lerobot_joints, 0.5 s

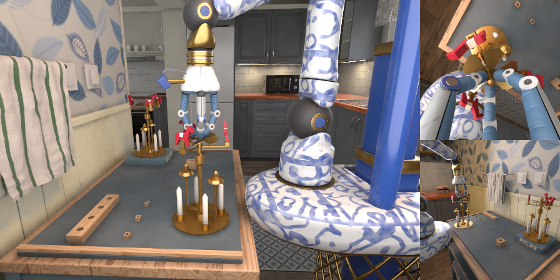R joints -8 -8 9 122 0 65 101, 349 87 1065, 2 -2 -100, 10 -100 2, 11, tips 0 -13 146, 14 7 147, -11 7 147. Torso joints 517. Camera 321 668 1191, 1 -97 -25, -100 -1 -1
{"j1.pos": -8.1, "j2.pos": -8.4, "j3.pos": 8.9, "j4.pos": 122.4, "j5.pos": -0.1, "j6.pos": 64.9, "j7.pos": 101.4, "grip.pos": 8, "thumb_x.pos": 0.0, "thumb_y.pos": -12.8, "thumb_z.pos": 146.3, "index_x.pos": 13.5, "index_y.pos": 7.2, "index_z.pos": 146.9, "middle_x.pos": -11.2, "middle_y.pos": 6.5, "middle_z.pos": 147.1, "t1.pos": 516.8}

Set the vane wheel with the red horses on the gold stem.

{"j1.pos": -7.8, "j2.pos": -10.2, "j3.pos": 8.7, "j4.pos": 115.7, "j5.pos": 0.2, "j6.pos": 73.4, "j7.pos": 100.8, "grip.pos": 37, "thumb_x.pos": 0.0, "thumb_y.pos": -35.7, "thumb_z.pos": 146.3, "index_x.pos": 31.8, "index_y.pos": 18.6, "index_z.pos": 146.6, "middle_x.pos": -31.8, "middle_y.pos": 18.0, "middle_z.pos": 146.7, "t1.pos": 516.8}
